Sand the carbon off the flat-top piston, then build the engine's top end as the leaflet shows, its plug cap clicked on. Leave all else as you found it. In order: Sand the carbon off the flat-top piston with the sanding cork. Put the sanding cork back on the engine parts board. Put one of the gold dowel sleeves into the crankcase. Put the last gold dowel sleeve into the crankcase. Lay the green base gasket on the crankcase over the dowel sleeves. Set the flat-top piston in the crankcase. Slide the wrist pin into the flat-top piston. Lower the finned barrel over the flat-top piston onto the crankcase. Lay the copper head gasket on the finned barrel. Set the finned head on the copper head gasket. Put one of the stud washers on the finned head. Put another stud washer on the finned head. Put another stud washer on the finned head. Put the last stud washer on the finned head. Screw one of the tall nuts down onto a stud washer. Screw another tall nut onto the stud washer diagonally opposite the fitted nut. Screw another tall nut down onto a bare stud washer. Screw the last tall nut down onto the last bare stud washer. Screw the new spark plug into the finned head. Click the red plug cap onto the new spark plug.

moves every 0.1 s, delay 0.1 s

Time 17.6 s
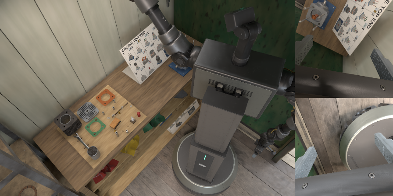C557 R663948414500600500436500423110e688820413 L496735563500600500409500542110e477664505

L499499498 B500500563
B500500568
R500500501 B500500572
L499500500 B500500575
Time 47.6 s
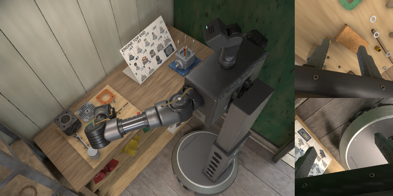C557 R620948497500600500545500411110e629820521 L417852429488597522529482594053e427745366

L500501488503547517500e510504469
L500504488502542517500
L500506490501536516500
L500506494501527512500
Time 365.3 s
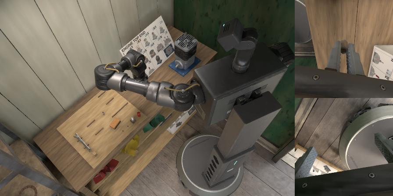C557 R651948470500600500514500401110e667820490 L466828480500600500445500583012e431733437

B500500473
L501499501 B500500454
B500500442
R502501500 L503499502 B500500437
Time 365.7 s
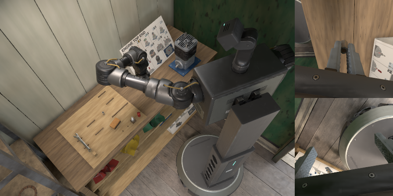C557 R654948465500600500507500400110e672820484 L470828488500600500451500587012e433733448

R501500499 B500500442
B500500453
L498500499 B500500470
hold
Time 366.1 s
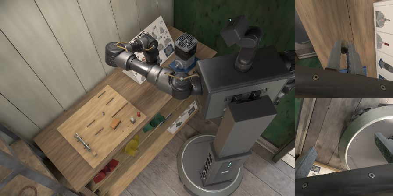C557 R662948453500600500490500400110e683820469 L485827507500600500466500594012e441733474

R499500501 L498500499
hold
hold
hold
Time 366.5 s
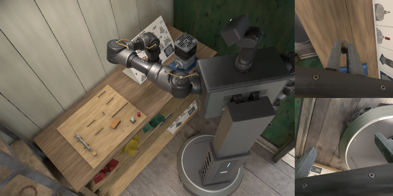C557 R663948452500600500488500401110e684820467 L486828509500600500468500595012e442733476

hold
L501491501500496500500
L503481504500492500500
L512472512500485500500e509478510
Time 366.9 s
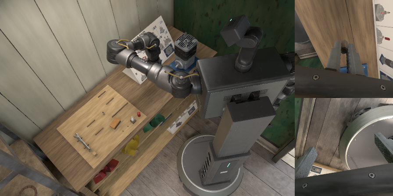C557 R663948452500600500488500401110e684820467 L487825509500600500465500594012e442731476

L522469522500480500500e522471522
L531471532499474500500e533468531
L536476539499470500500e537474533
L537481542500468500500e541482533
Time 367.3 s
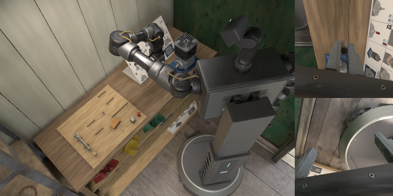C557 R663948452500600500488500401110e684820467 L494815517500600500442500582012e449722484

L538482542501467500500e542487531
L537482541501467500500e545483528
L537480540500467500500e546484525
L537478540500468500500e546488522
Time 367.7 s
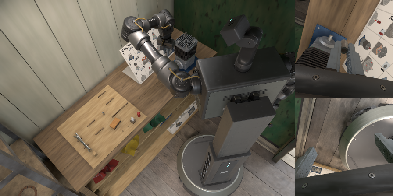C557 R663948452500600500488500401110e683820467 L510806537499600500409500542012e471713500

L537477539501470500500e545492519
L532479535501475500500e544488515
L526483529500480500500e540488511
L518491521500486500500e530495508
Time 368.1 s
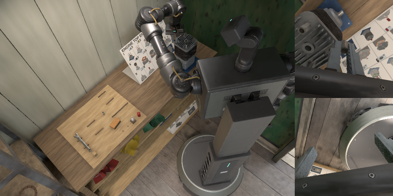C557 R663948452500600500488500401110e683820467 L524797553500600500400500503012e489709508

L512499513501491500500e519502506
L505502506
L501501502
L499500500
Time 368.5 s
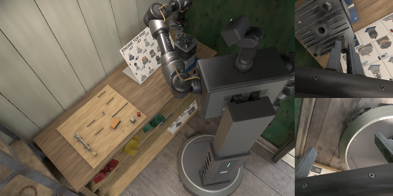C557 R663948452500600500488500401110e684820467 L528796558499600500400499492012e494709509

hold
hold
L500507500
L500514500
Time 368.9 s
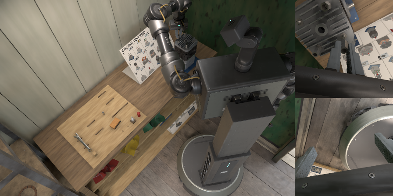C557 R663948452500600500488500401110e684820467 L528796558500600500400500492012e494709509

L499516500
L499513500
L500510500
L500507500500504500500
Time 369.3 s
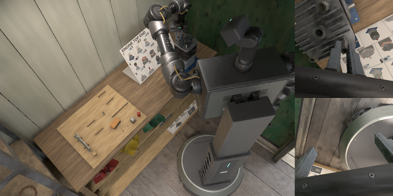C557 R663948452500600500488500401110e684820467 L528803558500600500400500492012e494714511

L500504500500524500500
L500502500500546500500e505491499
L500501500500558500500
L500501500500562500500
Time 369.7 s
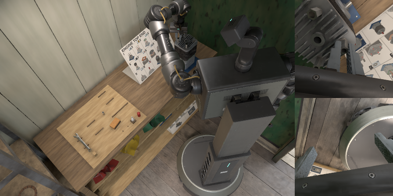C557 R663948452500600500488500401110e684820467 L528804558500600500406500534012e495711510

L500501500500562500500
L500501500500562500500e503494499
L500501500500562500500e502498500
L500501500500561500500e499502500
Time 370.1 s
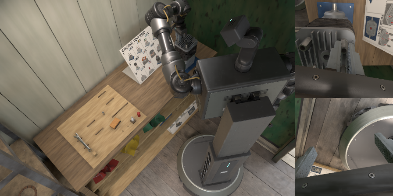C557 R663948452500600500488500401110e683820467 L528804558500600500466500594012e497708510

L500501500500562500500e498502500
L499501500500561500500e499500500
L499501500500561500500e499501500
L500501500500561500500
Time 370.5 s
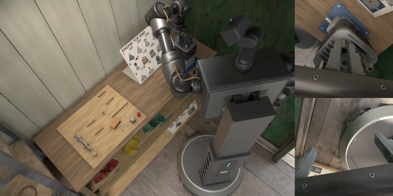C557 R663948452500600500488500401110e683820467 L528804558500600500541500591012e497709510

L500501500500562500500e499499499
L500501500500562500500e498502500
L500501500500561500500e497503500
L500501500500561500500e499501500
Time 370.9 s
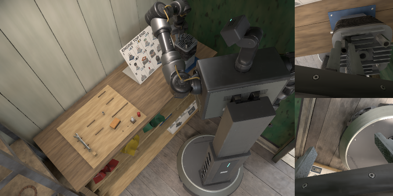C557 R663948452500600500488500401110e684820467 L528804558500600500599500517012e497709510

L500501500500561500500e499501500
L500501500500562500500e499501500
L500501500500562500500
L500501500500562500500e500500500
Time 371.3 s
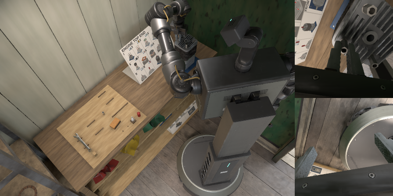C557 R663948452500600500488500401110e684820467 L528804558500600500576500436012e497708510

L500501500500561500500e499501500
L500501500500562500500e499501500
L500501500500562500500e499501500
L500501500500557500500
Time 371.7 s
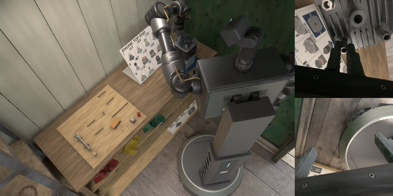C557 R663948452500600500488500401110e684820467 L528804558500600500500500400012e497708510

L500501500500538500500
hold
L500501500500503500500
hold
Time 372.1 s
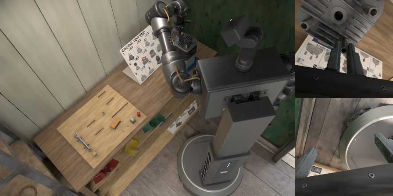C557 R663948452500600500488500401110e684820467 L528804558500600500457500410012e498707510

hold
L500501500500499500510
L500501500500499500509
hold
hold
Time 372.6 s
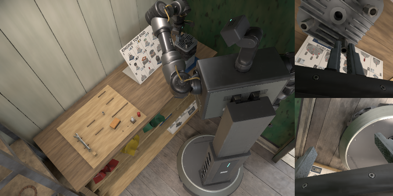C557 R663948452500600500488500401110e684820467 L528804558500600500457500410020e498707510

hold
L500499500
L500499500500487500500
L500499500500464500500
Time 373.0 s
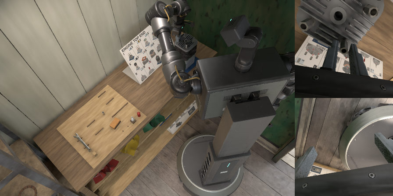C557 R663948452500600500488500401110e684820467 L528804558500600500462500407021e497707510

L500500500500446500500
L500501500500439500500
L499500500500437500500
L500500499500438500500
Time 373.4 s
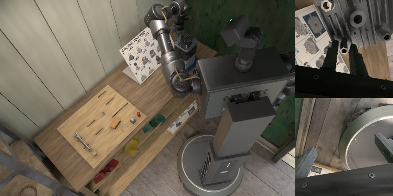C557 R663948452500600500488500401110e684820467 L528804558500600500541500409021e495713511

L500500499500439500500e496509501
L500500500500439500500e499505501
L500500500500439500500e500500500
L500500500500438500500
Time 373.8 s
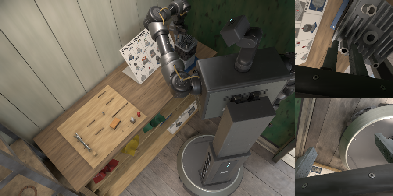C557 R663948452500600500488500401110e684820467 L528804558500600500596500472021e494715511

L500500500500438500500e500500500
L500500500500438500500e500497499
L500499500500439500500e500497499
L500500499500438500500e500499500
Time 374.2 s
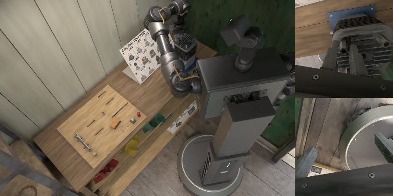C557 R663948452500600500488500401110e684820467 L528804558500600500583500556021e494715511

L500500500500438500500e499501500
L500500500500439500500e500500500
L500500500500438500500e500501500
L500499500500439500500e500500500
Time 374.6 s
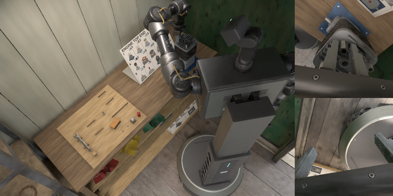C557 R663948452500600500488500401110e683820467 L528804558500600500510500600021e493715511

L500500500500439500500e501499500
L500500500500438500500e501499500
L500500499500438500500e500500500
L500499499500438500500e500500500
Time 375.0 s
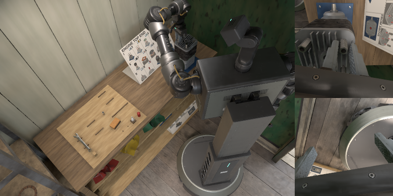C557 R663948452500600500488500401110e683820467 L528804558500600500430500572021e494715511

L499500500500439500500e499502500
L500500500500439499500e500503501
L500500500500451499500e500499500
L500500500500474500500
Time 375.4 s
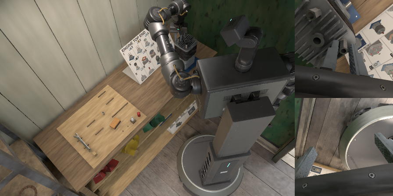C557 R663948452500600500488500401110e684820467 L528804558500600500400500499021e493716511

hold
hold
hold
L500500500500500500488
hold
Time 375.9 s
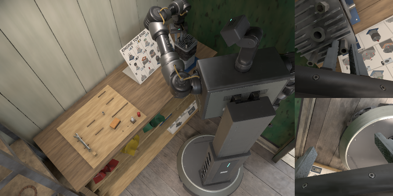C557 R663948452500600500488500401110e684820467 L528804558500600500400500492021e494715511

hold
hold
hold
hold
L500499499500504500500
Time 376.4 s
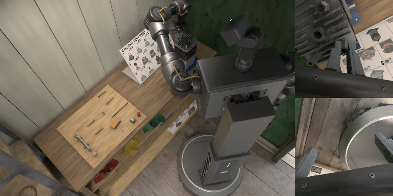C557 R663948452500600500488500401110e684820467 L528804558500600500400500492012e494715511

L500499500500524500500
L500499500500547500500
L500499500500559500500e504486497
L500499500500561500500
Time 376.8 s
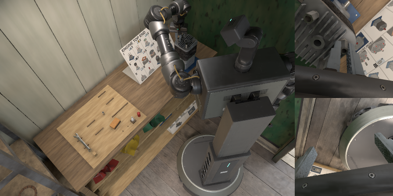C557 R663948452500600500488500401110e684820467 L528804558500600500410500544012e495713511

L500499500500562500500
L500499500500562500500
L500499500500562500500e502495499
L500499500500561500500
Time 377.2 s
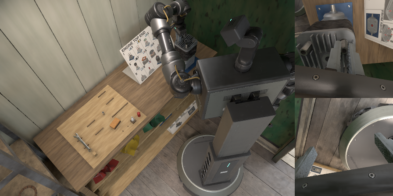C557 R663948452500600500488500401110e684820467 L528804558500600500476500597012e497709510

L499499500500562500500e499501500
L499499500500562500500e498502500
L499499500500561500500e498501500
L500499500500561500500e500500500
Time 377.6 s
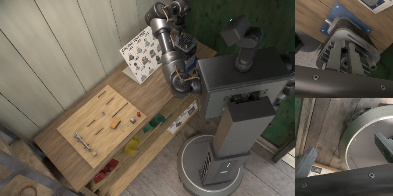C557 R663948452500600500488500401110e683820467 L528804558500600500559500581012e497709510

L500499500500562500500
L500499500500561500500e501498499
L500499500500562500500e499501500
L500499500500562500500e497502500
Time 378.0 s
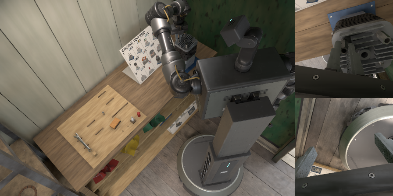C557 R663948452500600500488500401110e684820467 L528804558500600500600500507012e497709510

L500499500500562500500e498499499
L500499500500562500500e499499499
L500499500500562500500e498500499
L500499500500561500500
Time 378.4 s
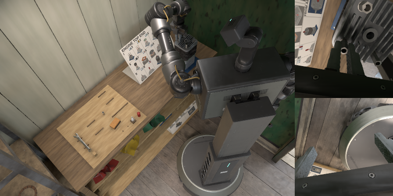C557 R663948452500600500488500401110e684820467 L528804558500600500569500428012e497709510

L500499500500562500500e501499500
L500499500500562500500e499501500
L500499500500562500500
L500499500500557500500
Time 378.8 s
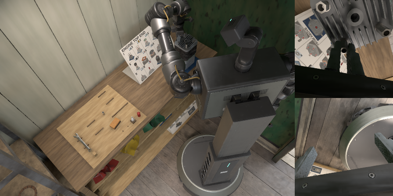C557 R663948452500600500488500401110e684820467 L528804558500600500489500401012e497708510

L500499500500537500500
L500499500500515500500
hold
hold
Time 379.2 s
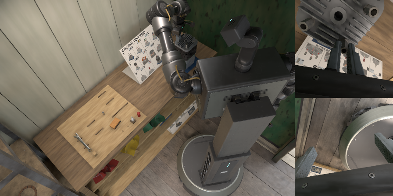C557 R663948452500600500488500401110e683820467 L528804558500600500457500410012e499706510

L500499500500500500510
L500499500500500500509
hold
hold
L500500499500496500500
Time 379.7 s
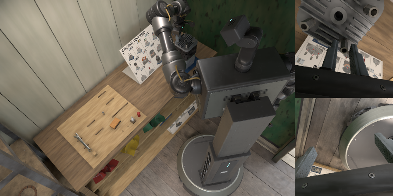C557 R663948452500600500488500401110e683820467 L528804558500600500457500410021e499706510

L500500499500476500500
L500500500500454500500
L500500500500441500500
L500501500500438500500
